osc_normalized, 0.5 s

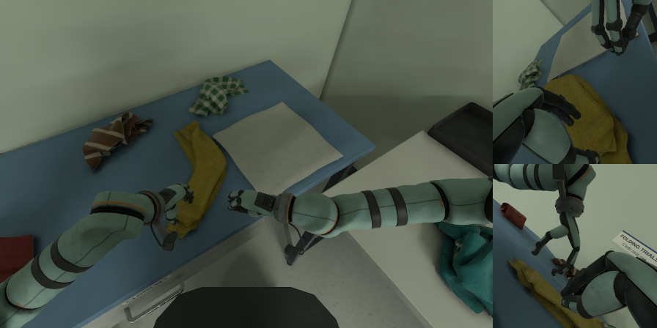R 355 31 866, 22 58 -79, 27 74 62, 0, tips 12 35 104, 18 42 105, 3 41 105. L 354 155 854, 1 0 -100, -94 34 -1, 45, tips 12 -10 104, 18 -68 106, 3 -68 105. Base. Head 0 48. Camera 131 0 1365, 57 0 -82, 0 -100 0

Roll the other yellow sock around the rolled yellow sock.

[0.000, 0.000, 0.000, 0.000, 0.000, 0.000, 1.00, 0.000, 0.000, 0.000, 0.000, 0.000, 0.000, 0.000, 0.000, 0.000, -0.014, 0.009, -0.058, -0.001, -0.010, 0.001, -0.14, 0.000, 0.000, 0.000, 0.000, 0.000, 0.000, 0.000, 0.000, 0.000, 0.000, 0.000, 0.000, 0.000, 0.000]
